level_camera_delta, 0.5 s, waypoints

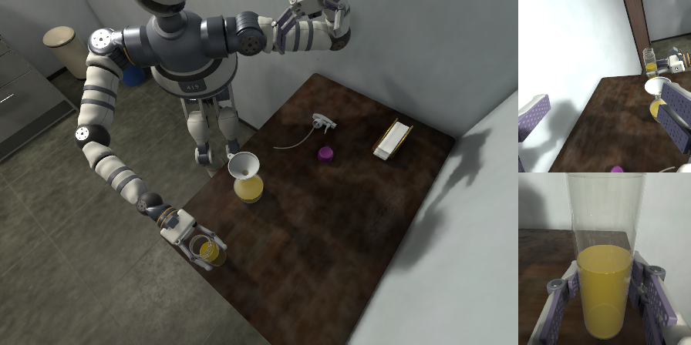R -159 657 95, 80 18 -57, -58 0 -81, 51. L 84 334 492, -13 29 -95, -88 40 24, 120. Camera 737, -5 89 46, 100 6 0

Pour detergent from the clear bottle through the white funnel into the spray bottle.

R503457523481498513490 L500500501
